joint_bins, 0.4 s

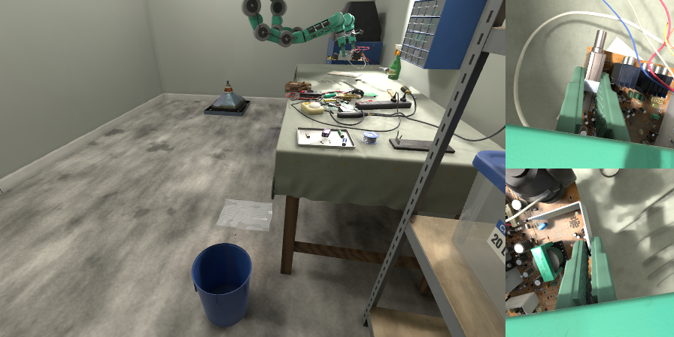R joints -35 26 37 49 135 114 -15, 569 118 866, 33 6 -94, 18 -98 0, 6. L joints 13 -3 74 38 33 -104 33, 603 372 867, 38 9 -92, 23 -97 0, 14. Torso joints 198. Base. Camera 859 -1896 1118, -39 76 -52, 89 45 -1

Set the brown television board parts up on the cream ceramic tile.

119 174 98 94 144 101 136 1 145 135 124 124 126 130 129 0 128 128 128 128
